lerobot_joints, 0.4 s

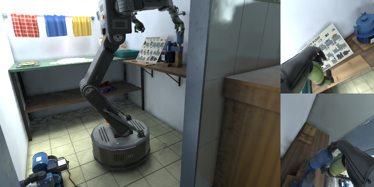R joints 97 -13 -103 37 82 -116 138, 559 -28 1043, -1 -1 -100, -8 -100 1, 49, tips 14 16 124, 23 81 125, 5 77 125, -10 43 56, -22 42 51. L joints 56 97 -46 143 69 -73 60, 347 339 1064, 0 0 -100, -99 -15 0, 20, tips 17 -23 106, 17 -71 107, 6 -44 74, -9 -40 66, -22 -39 60. Torso joints 457. Base. Camera -316 -1296 1027, 35 88 -32, 93 -38 -3
{"right_j1.pos": 97.1, "right_j2.pos": -12.7, "right_j3.pos": -102.8, "right_j4.pos": 36.9, "right_j5.pos": 82.0, "right_j6.pos": -116.5, "right_j7.pos": 138.0, "right_grip.pos": 51, "right_thumb_x.pos": 13.8, "right_thumb_y.pos": 15.5, "right_thumb_z.pos": 124.1, "right_index_x.pos": 22.8, "right_index_y.pos": 81.4, "right_index_z.pos": 125.2, "right_middle_x.pos": 5.2, "right_middle_y.pos": 76.8, "right_middle_z.pos": 124.8, "right_ring_x.pos": -10.1, "right_ring_y.pos": 43.3, "right_ring_z.pos": 56.1, "right_little_x.pos": -22.0, "right_little_y.pos": 42.2, "right_little_z.pos": 50.5, "left_j1.pos": 56.3, "left_j2.pos": 97.4, "left_j3.pos": -46.3, "left_j4.pos": 142.5, "left_j5.pos": 69.0, "left_j6.pos": -72.8, "left_j7.pos": 59.7, "left_grip.pos": 21, "left_thumb_x.pos": 16.7, "left_thumb_y.pos": -22.6, "left_thumb_z.pos": 106.3, "left_index_x.pos": 16.9, "left_index_y.pos": -71.3, "left_index_z.pos": 107.3, "left_middle_x.pos": 6.5, "left_middle_y.pos": -43.9, "left_middle_z.pos": 74.1, "left_ring_x.pos": -9.5, "left_ring_y.pos": -40.0, "left_ring_z.pos": 66.2, "left_little_x.pos": -21.7, "left_little_y.pos": -39.2, "left_little_z.pos": 59.6, "t1.pos": 457.0, "forward.pos": 0.0, "left.pos": 0.0, "turn_left.pos": 0.0}

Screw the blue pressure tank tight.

{"right_j1.pos": 97.2, "right_j2.pos": -13.1, "right_j3.pos": -103.1, "right_j4.pos": 36.3, "right_j5.pos": 81.6, "right_j6.pos": -116.3, "right_j7.pos": 138.3, "right_grip.pos": 52, "right_thumb_x.pos": 13.8, "right_thumb_y.pos": 13.4, "right_thumb_z.pos": 124.1, "right_index_x.pos": 23.0, "right_index_y.pos": 83.2, "right_index_z.pos": 125.3, "right_middle_x.pos": 5.3, "right_middle_y.pos": 78.7, "right_middle_z.pos": 124.9, "right_ring_x.pos": -10.3, "right_ring_y.pos": 43.0, "right_ring_z.pos": 56.1, "right_little_x.pos": -21.5, "right_little_y.pos": 41.7, "right_little_z.pos": 50.9, "left_j1.pos": 56.3, "left_j2.pos": 97.5, "left_j3.pos": -46.3, "left_j4.pos": 142.5, "left_j5.pos": 69.0, "left_j6.pos": -72.7, "left_j7.pos": 59.7, "left_grip.pos": 21, "left_thumb_x.pos": 16.7, "left_thumb_y.pos": -22.8, "left_thumb_z.pos": 106.2, "left_index_x.pos": 16.9, "left_index_y.pos": -71.4, "left_index_z.pos": 107.3, "left_middle_x.pos": 6.5, "left_middle_y.pos": -43.5, "left_middle_z.pos": 73.6, "left_ring_x.pos": -9.5, "left_ring_y.pos": -40.0, "left_ring_z.pos": 66.2, "left_little_x.pos": -21.6, "left_little_y.pos": -39.2, "left_little_z.pos": 59.7, "t1.pos": 457.0, "forward.pos": 0.1, "left.pos": -0.1, "turn_left.pos": 0.0}
